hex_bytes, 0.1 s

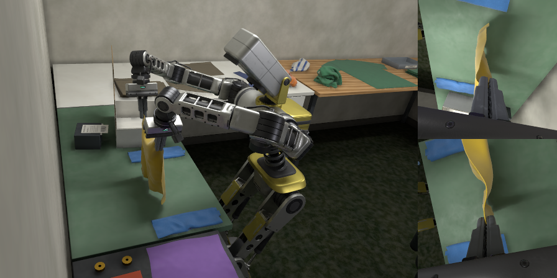R -179 615 1193, 14 93 -33, -93 0 -38, 2. L -94 615 982, -12 95 29, -93 0 -38, 2. Base. Camera 895, 6 50 86, 99 -11 0

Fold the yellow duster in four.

7DD8398457FF77E7FFF9182083D8417F389F80AF93800800800
